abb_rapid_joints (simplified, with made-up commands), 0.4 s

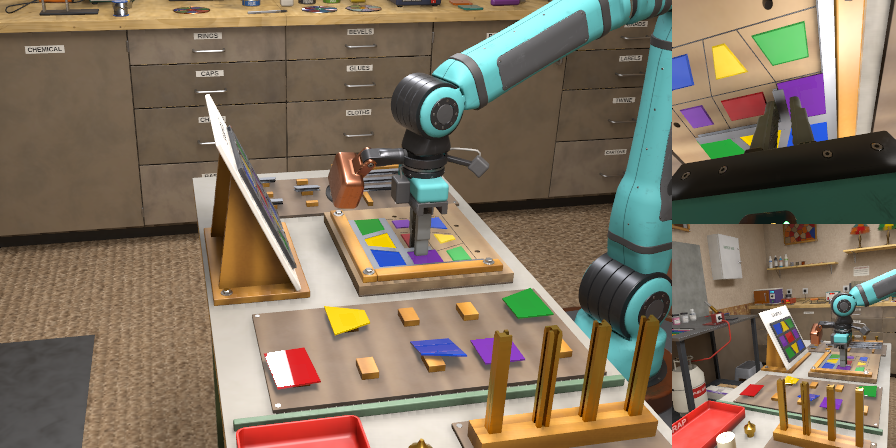R joints -1 -8 119 0 69 17, 556 6 17, 0 0 -100, 28 96 0, 16. Camera 1216 969 571, -43 -81 -41, -89 46 1
MoveAbsJ [-0.8,-7.7,118.8,-0.1,68.8,17.0], v10, fine, tool0;
g_MoveTo 15.7;

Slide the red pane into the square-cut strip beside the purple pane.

MoveAbsJ [-1.2,-7.6,116.9,-0.2,70.8,19.1], v30, fine, tool0;
g_MoveTo 58.7;
